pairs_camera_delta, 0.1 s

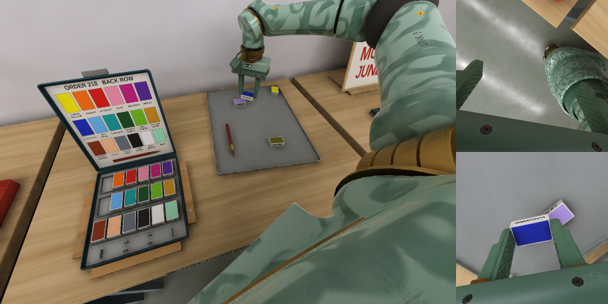R 72 -211 616, 1 60 80, -92 -31 24, 43. L -450 271 93, 0 61 80, 78 -50 38, 110. Base. Head -39 53. Camera 431, 0 -61 -80

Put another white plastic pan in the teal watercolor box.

R: position x=-27 y=+38 z=-27 rotation rx=-0.5 ry=+3.4 rz=+4.4 grip=-13 | L: position x=+0 y=+0 z=+0 | base forward=+0 left=+0 turn_left=+0.0 | head pan=+0.2 tilt=+0.0
